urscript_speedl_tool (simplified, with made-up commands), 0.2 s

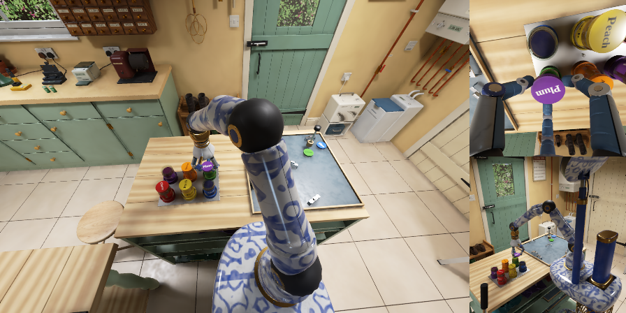R -126 607 455, 1 100 1, -84 0 55, 50, tips 0 -33 146, 29 17 146, -29 16 146. Base. Head -4 50. Camera 742, 0 77 64, 100 0 0

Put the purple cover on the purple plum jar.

speedl(in_tool([0.121, 0.210, -0.019, 0.00, 0.02, -0.32]), a=5)
rq_move(191)
set_thumb([0.000, 0.000, 0.000])
set_index([0.000, 0.000, 0.000])
set_middle([0.000, 0.000, 0.000])
set_base([0.000, 0.000, 0.00])
set_head([0.00, 0.00])
